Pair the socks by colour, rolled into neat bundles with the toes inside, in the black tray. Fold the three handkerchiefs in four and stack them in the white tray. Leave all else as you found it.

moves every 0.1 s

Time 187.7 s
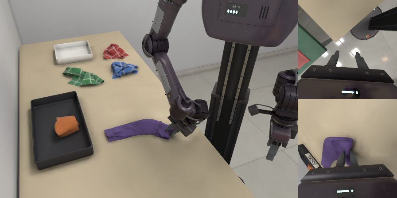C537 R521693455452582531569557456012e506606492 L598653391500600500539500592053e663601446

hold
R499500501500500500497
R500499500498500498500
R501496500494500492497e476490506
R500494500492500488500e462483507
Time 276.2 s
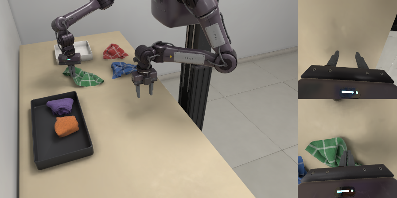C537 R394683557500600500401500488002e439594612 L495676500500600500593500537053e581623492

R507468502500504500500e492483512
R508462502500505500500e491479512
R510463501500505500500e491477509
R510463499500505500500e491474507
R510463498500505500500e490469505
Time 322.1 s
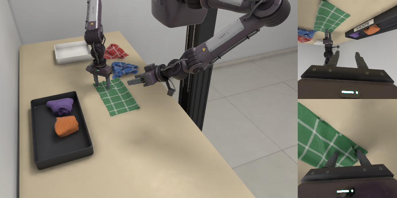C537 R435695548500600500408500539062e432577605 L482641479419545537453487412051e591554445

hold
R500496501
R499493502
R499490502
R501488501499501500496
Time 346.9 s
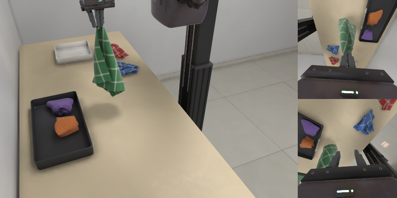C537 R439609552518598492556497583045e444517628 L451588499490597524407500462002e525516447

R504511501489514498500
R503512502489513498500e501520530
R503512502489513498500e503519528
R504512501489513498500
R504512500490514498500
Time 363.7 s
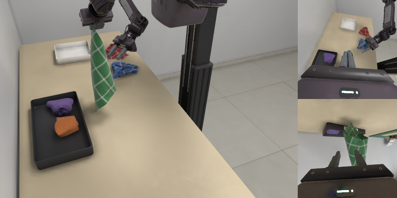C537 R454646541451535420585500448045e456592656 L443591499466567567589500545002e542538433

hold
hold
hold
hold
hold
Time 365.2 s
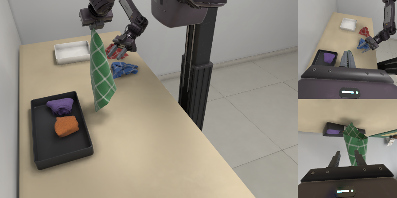C537 R454646541451535420585500448045e456592656 L443591499466567566589500545002e542538433

hold
hold
R499491497497494501497
R497483494494488501495
R497480492494485501500
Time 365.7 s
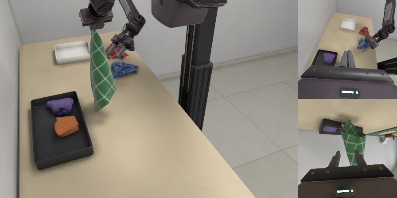C537 R454643539456532416588500453045e455586659 L443591499466567567589500545002e542538433

R498480491494485501500
R498479490494485501500
R498479489494485501495
R498480489494485501500
R498480488494485501500e492487497
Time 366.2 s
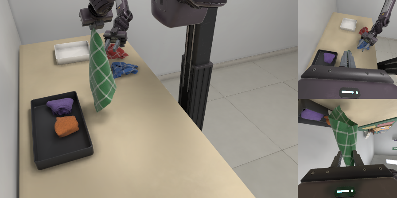C537 R452631533484520403598497483035e454576663 L443591499466567566589500545002e542538433

R497480488495487501500 Le499496501
R497479487495489501496
R497479485496490501500
R498479484496491501500
R497478482496491501500
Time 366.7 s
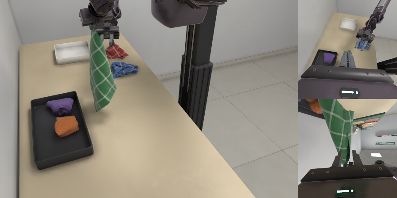C537 R450620525504512401600498504031e450572659 L443591499466567566589500545002e542537433

R497478480496490500497
R497479479496490500500
R498480481496491501500
R500487489497495501500
R501495497
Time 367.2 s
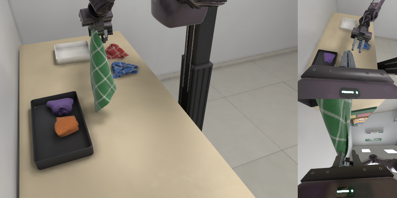C537 R448610515520505402598500520028e443571651 L442591499466567566589500545002e542537433

R501499501500500500500
hold
hold
hold
hold
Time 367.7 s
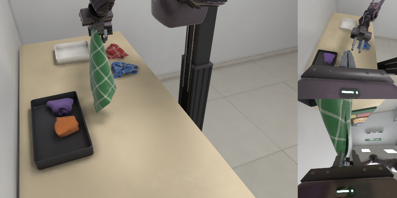C537 R448610515520505402598500520028e443571651 L443591499466567566589500545002e542537433

hold
hold
hold
R505500497498506500500e498503497
R508501492497513501500
R509501491497516501500
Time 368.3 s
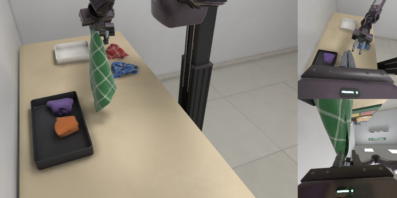C537 R449610514514503401599500514028e443573650 L443591499466567566589500545002e542537433

R509501492496516500500
R508500492496516500500
R508501492497516501500
R508501493497516501500
R508501493496516500500
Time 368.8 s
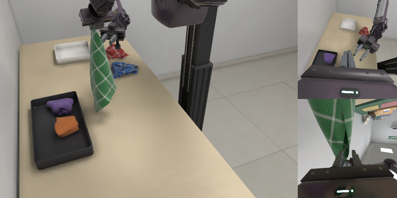C537 R453611508481497402598501481028e444587643 L443591499466567566589500545002e542537433

R509500493496516500500e506536470
R509500494497515500500
R505501497498510500500
hold
hold
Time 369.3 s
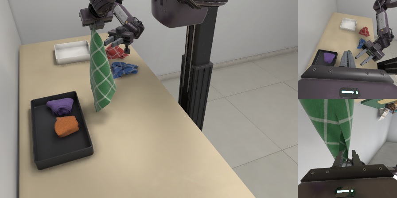C537 R456612505461492408592500461028e447601632 L443591499466567567589500545002e542537433

hold
R501499502
hold
hold
hold
hold
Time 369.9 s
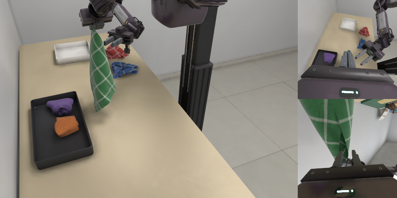C537 R456612505461492408592500461028e447601632 L443591499466567567589500545002e542537433

hold
hold
hold
hold
R498498492503500501500
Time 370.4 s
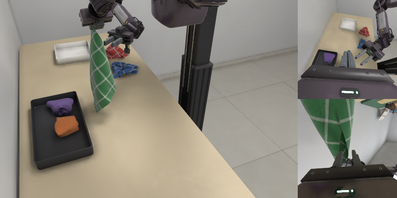C537 R456612505461493408592500461028e447601632 L443591499466567567589500545002e542537433

R494498483505500502500
R493498480506500502500
R493498482507501501500
R495499485507501501500
R496499487506500502500
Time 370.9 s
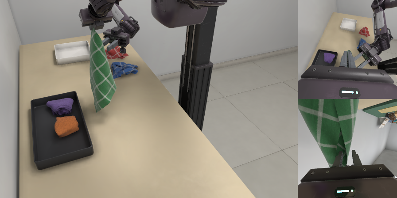C537 R452611494460503408591508460028e444600624 L443591499466567567589500545002e542537433

R496499489506500502500e492491489
R497501492506500501500
R498501495506500501500
R499501498506500502496
R501501500504498501500
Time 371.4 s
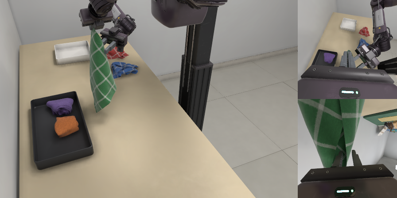C537 R451612490460512409591515462028e441596621 L443591499466567567589500545002e542537433

R502503502501496499494
R502506504500495498500
R503509505500494499494
R502511505500494499500
R502513505500494498495
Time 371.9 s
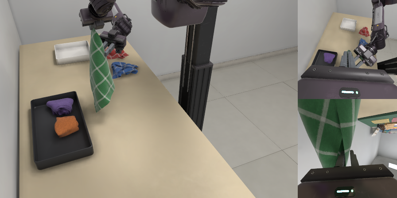C537 R451617492470513406595513472011e440594625 L443591499466567567589500545002e542537433

R502513505500494498500
R502513505500494499500
R502514505500494499500e498494505
R502514505500493498500
R501515506500493498500
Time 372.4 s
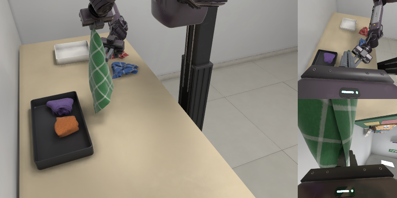C537 R452625494482514403598510483011e440591629 L443591499466567567589500545002e542537433

R502516507500493498500
R502517507500492498500
R502516506500492498500
R502516506500493499500
R501515506500493499500
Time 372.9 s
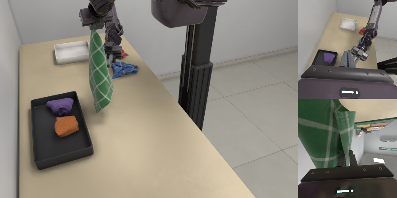C537 R453634497496515401600507497011e441591632 L443591499466567567589500545002e542537433

R502514505500494499500
R501512505500496499500
R501512505500496499500e498499497
R501512505500496499500
R501511505500496499500
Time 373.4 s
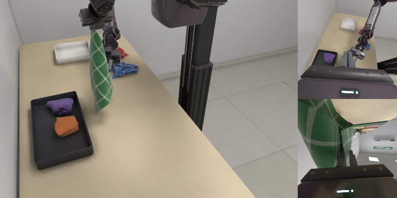C537 R453641499505515401600505505011e441591632 L443591499466567567589500545002e542537433

R502512505501496499500
R501511505501496499500
R501509505500496499500
R501505503
hold
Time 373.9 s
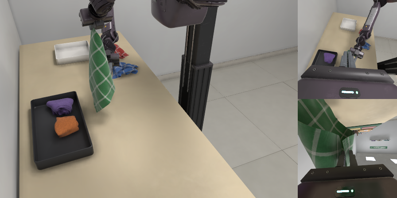C537 R453646501512515402599503512011e441592631 L443591499466567567589500545002e542537433

hold
hold
hold
hold
R500499502
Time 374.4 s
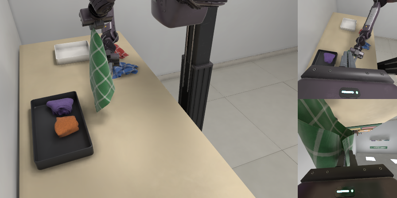C537 R453646501511515402599503512011e441592631 L443591499466567567589500545002e542537433

hold
hold
hold
hold
hold
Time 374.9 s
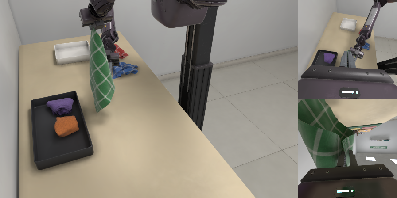C537 R453646501511515402599503512011e441592631 L443591499466567567589500545002e542537433

hold
hold
hold
R500508504
R498517506
R498518506
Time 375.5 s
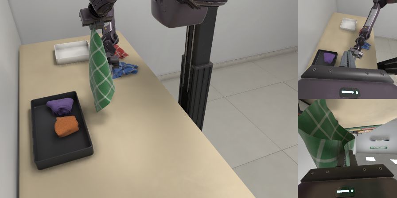C537 R452650502511515402599503512011e442593631 L443591499466567567589500545002e542537433

R499515505
R499510504
R500506503
hold
R501500501
R501500501500500500497
hold
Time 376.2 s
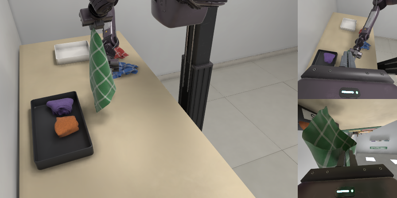C537 R451655503511515402599503512011e443596631 L443591499466567567589500545002e542537433

R501499501500500500497
R501499501500500500497
R500499501500500500497
hold
hold
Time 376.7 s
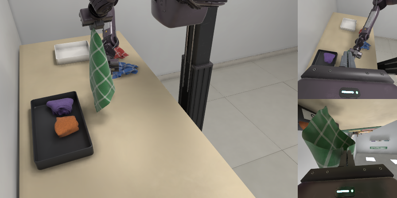C537 R451655503512515402599503512002e443596631 L443591499466567567589500545002e542537433

R501499501500500500497
hold
hold
R501499501500500500504
hold
R500499502 L501499501499499500500
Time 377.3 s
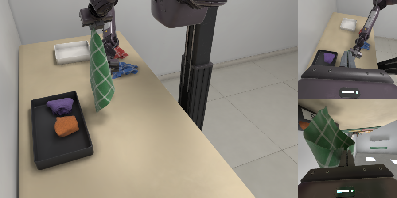C537 R451655503511516402599502512001e443596631 L443591499466567566589500546002e542537433

R498497505502499501500 L501498498498493499500
R495493508505499502500e493484505 L502497495497487497500
R494492510507499502500e492480506 L503496494496484496500
R495493510507499501500e494482508 L503496493495483496500
R495493510506499501500e495484507 L502497493495484496500
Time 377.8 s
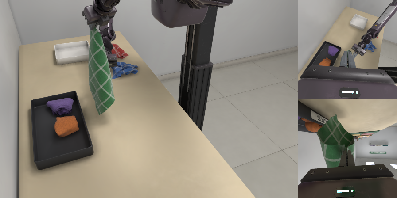C537 R448652507512526404599504514002e440588634 L443589496455573551574499567002e547537433

R494492510506498502500 L501497493495484497500
R493492510507498502500 L501498493496483497500
R495492509507499501500 L502498493496483496500
R495492509506499501500 L503498494496484495500
R495492509506499502500 L503499494497484495500
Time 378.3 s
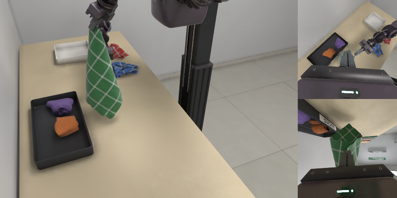C537 R445649512514537408599504517002e439579639 L444589492448579532552500585002e546534434

R494492509507499502500 L502500494498484495500
R494493509507498502500 L502499494498484495500e489485506
R494492509506498502500 L502499494498483495500e488483508
R495492509506499501500 L502500494498483495500e486484508
R495492508507499501500 L502500494498484495500e485484509
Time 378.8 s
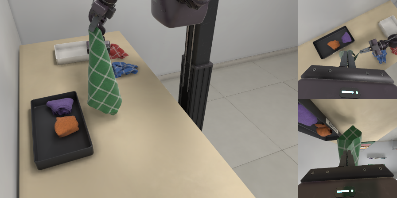C537 R442645517514548414598505519002e438571642 L444589488449585512522499597002e541526437

R494492508507499502500 L502499494498484495500
R495492508506499502500 L502500494499483494500
R495492508506498501500 L502501494501483494500
R495493508507498501500 L502502494501484495500
R495493508507499502500 L502503494501484495500
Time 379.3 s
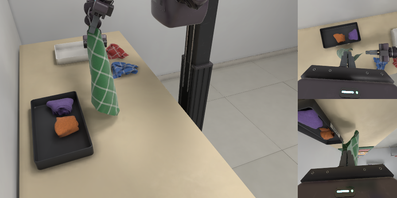C537 R438640521515561422597505523002e438564643 L445590484458591496488499599002e534520442

R495492507506499502500 L502504494501483495500
R495492507506499501500 L503504495500484494500
R495493508507499502500 L502504495500484494500
R496493507507499502500e497486495 L502504495501485495500
R498496504504499501500e497489495 L502502497501490497500
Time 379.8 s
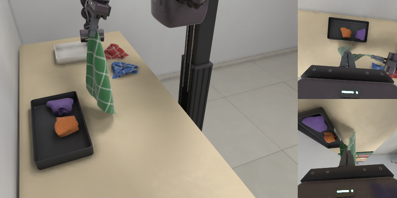C537 R434637525514570430597506525002e437558643 L445592481470595487459500591002e526516447

R500498501e498497498
hold
hold
hold
hold
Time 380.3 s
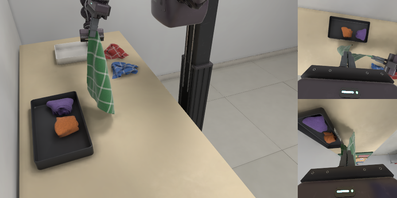C537 R434636525514570430597506525002e437557642 L445592481471595487458500591002e525516447

R501500500
hold
R502500500
hold
hold
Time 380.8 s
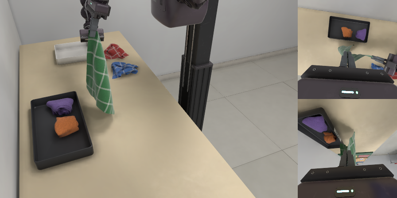C537 R435637525514570430597506525002e437557642 L445592481471595487458500591002e525516447

hold
hold
hold
hold
hold
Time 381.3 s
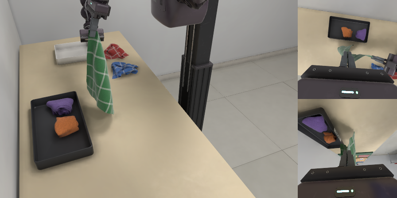C537 R435637525514570430597506525002e437557642 L445592481471595487458500591002e525516447

R498497503503499501500 L502502498501493498500e495497504
R496494506505499501500 L502505496503486497500e492493509
R495492506506499501500 L501506495503484496500e491492510
R495493507507499502500 L502506495503484496500e489496508
R495493507507499502500 L502507495504483496500e488501505
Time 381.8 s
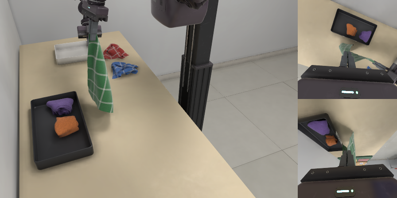C537 R432634528513577438596505527002e436553641 L445595478481597485436499577002e522513450

R495493506507499501500 L502508495504483496500
R495493505507498502500 L503508496503484496500
R496493505507498502500 L502508496503484496500e489500506
R496494506506499501500 L502509496504484496500e492497507
R495493506506499502500 L502508497505484498500e493501503
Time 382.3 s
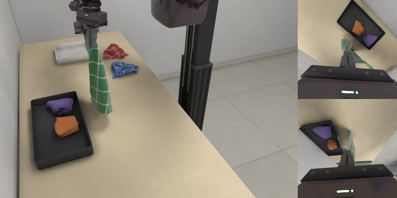C537 R429631531513584447595504530002e436547637 L446600476492599488417500556002e517513453

R496493505507499502500 L501509497505484498500e494506498
R496494504507499501500 L502510496505483498500
R495494504507499502500 L502511496505483498500
R496494504507498502500 L501511497505484498500
R496493504506498502500 L501511497505484498500
